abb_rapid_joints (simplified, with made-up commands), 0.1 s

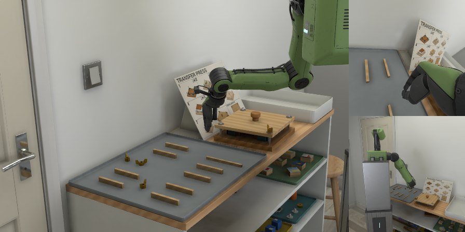R joints -12 32 111 -96 97, 353 -396 115, 7 10 -99, 4 -99 -10, 0, tips 16 38 122, 17 53 123, 6 44 72, -10 40 64. Torso joints 909. Base. Camera 631 1408 766, -8 -95 -31, -100 9 -2
MoveAbsJ [-12.2,32.4,110.9,-96.1,97.1], v10, fine, tool0;
g_MoveTo 0.0;
Set_thumb [16.0,38.0,122.0];
Set_index [17.0,53.1,122.7];
Set_middle [6.3,43.6,72.3];
Set_ring [-9.8,40.3,64.5];
Set_torso [908.8];
Set_base [0.0,0.0,0.0];

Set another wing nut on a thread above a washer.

MoveAbsJ [-2.8,28.5,101.4,-90.8,90.0], v400, fine, tool0;
g_MoveTo 7.2;
Set_thumb [15.4,30.5,124.8];
Set_index [15.8,63.1,125.7];
Set_middle [5.8,43.7,74.3];
Set_ring [-9.8,39.8,66.1];
